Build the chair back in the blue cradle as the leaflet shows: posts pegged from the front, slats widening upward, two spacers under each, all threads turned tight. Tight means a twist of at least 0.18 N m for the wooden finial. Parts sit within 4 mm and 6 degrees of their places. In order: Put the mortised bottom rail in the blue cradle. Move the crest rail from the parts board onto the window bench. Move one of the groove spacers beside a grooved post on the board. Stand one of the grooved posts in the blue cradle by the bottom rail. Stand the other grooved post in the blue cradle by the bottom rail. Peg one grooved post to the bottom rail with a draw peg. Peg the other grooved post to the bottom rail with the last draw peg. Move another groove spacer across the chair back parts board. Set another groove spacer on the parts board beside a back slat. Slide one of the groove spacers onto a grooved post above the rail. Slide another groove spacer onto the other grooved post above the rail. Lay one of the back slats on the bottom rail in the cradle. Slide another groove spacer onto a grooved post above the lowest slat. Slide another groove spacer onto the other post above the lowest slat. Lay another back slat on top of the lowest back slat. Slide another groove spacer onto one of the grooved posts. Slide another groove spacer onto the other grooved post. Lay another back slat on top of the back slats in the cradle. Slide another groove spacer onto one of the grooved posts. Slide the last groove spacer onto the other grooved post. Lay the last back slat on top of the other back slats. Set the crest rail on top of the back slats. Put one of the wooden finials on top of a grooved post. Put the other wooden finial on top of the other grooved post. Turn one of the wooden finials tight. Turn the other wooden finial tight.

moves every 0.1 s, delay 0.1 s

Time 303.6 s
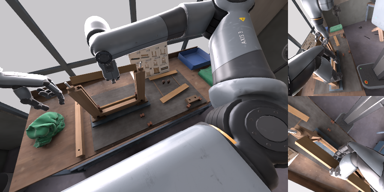C555 R459586344464566566523575438030t517523623i526570625m506570624r486543557e554523330 L418574293514595473424493435018t517478623i526430625m506456575r487459567e378525205 E476555

R505503501
R504502500501499498500
R502503499502498496500
R500504498503499497500
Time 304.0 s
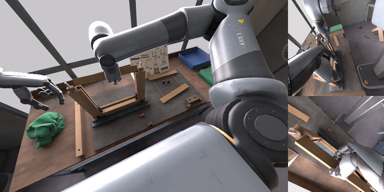C555 R460589345464566566524575438030t517523623i526570625m506570624r486543557e555524331 L418574293514595473424493435018t517478623i526430625m506456575r487459567e378525205 E476555

R500504498504499498500
R500503497509500502500
R500502497514500506500
R501502496516500508500
